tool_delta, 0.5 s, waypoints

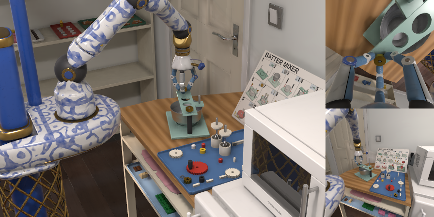R 52 828 1802, 0 100 0, -93 0 -37, 27, tips 0 -21 146, 18 11 147, -19 11 147. Base. Camera 1753, -2 45 89, 100 4 0

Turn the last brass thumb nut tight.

R501500500500500511482t500509496i488493494m513493494 B500500500
